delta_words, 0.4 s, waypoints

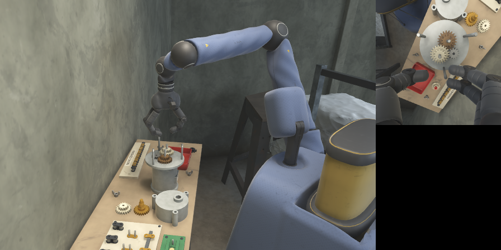R -71 476 1071, 0 100 2, -94 0 -35, 36, tips 0 -30 159, 15 29 160, -15 28 160. Base. Camera 695, 1 38 93, 100 -4 0

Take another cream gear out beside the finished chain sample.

R right 9 down 3 near 26 tipnear 1 cw 6 open 1t500500500i500500500m500501500 B500500500
